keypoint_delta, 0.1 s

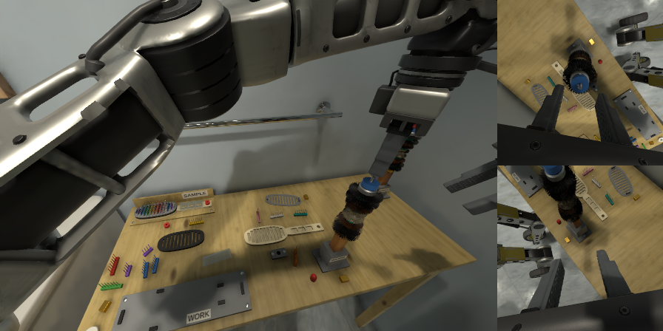R 370 211 210, -55 82 16, 28 0 96, 42. L 224 162 240, 0 100 0, -65 0 -76, 40. Base. Camera 1246, 0 58 82, 100 0 0

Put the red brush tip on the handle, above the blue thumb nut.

R500500500 L486489492509499494503499499 B500500500
